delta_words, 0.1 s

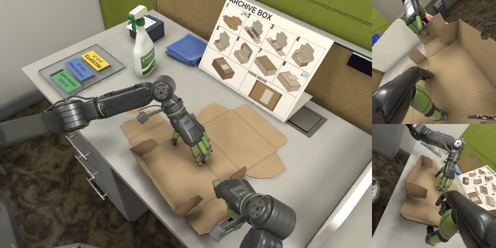R 104 710 326, -3 100 6, -38 -7 92, 36, tips 15 12 111, 15 81 111, 6 44 74, -10 40 66, -21 39 60. L 11 765 541, 2 100 0, -74 2 68, 96, tips 16 9 123, 21 -105 125, 4 -107 125, -12 -107 121, -28 -104 102. Base. Camera 781, 1 76 65, 100 -1 0

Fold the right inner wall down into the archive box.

R left 23 up 28 away 34 close 1t500501500m500500500r500500500l500500500 L left 2 down 14 near 1 tipaway 1 cw 1 tipleft 2t497499500i500499500m501496501l500500500 B500500500
